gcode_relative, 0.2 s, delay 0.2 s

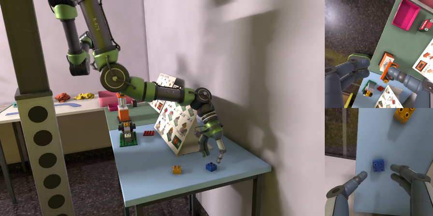R 454 -408 59, -1 2 -100, -4 100 2, 52, tips 0 -35 145, 12 34 147, -12 34 146. L 325 611 363, 0 -1 -100, 100 7 0, 35, tips 0 26 129, 12 -26 131, -12 -26 131. Base. Camera -111 -1032 492, 47 84 -26, 86 -50 -6

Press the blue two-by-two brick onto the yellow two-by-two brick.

T1 G91 G1 X-0.5 Y-0.5 Z-18.3 A0.3 B-0.3 C0.5 S40.6
T2 G91 G1 X0.0 Y0.0 Z0.0 A0.0 B0.0 C0.0 S34.8
